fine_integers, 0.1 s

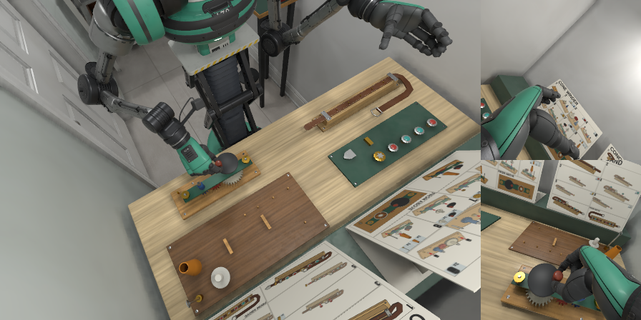R 376 -216 128, 3 35 -94, 99 -10 -1, 6, tips 18 32 124, 17 61 125, 6 45 62, -10 43 56, -22 41 51. L 486 260 391, 80 -60 -5, -60 -80 -2, 96, tips 15 12 123, 21 -106 124, 4 -106 125, -13 -107 122, -28 -104 102. Base. Camera 684 -247 770, -40 14 -91, 51 86 -9
37562,-21639,12798,-21284,-19205,-3781,630,1762,3196,12378,1739,6116,12512,616,4535,6248,-1024,4277,5564,-2201,4146,5084,48586,25972,39147,19016,-6562,18312,9600,1506,1197,12309,2111,-10564,12424,398,-10617,12530,-1256,-10691,12154,-2813,-10438,10221,0,0,0

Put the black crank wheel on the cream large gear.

37615,-21544,12269,-21281,-19209,-3793,0,2066,5851,11291,2002,3596,11402,617,4546,6252,-1057,4225,5614,-2141,4155,5160,48603,25977,39136,19017,-6562,18311,9600,1503,1195,12310,2112,-10563,12425,398,-10616,12531,-1257,-10692,12153,-2813,-10437,10222,-11,-20,-3
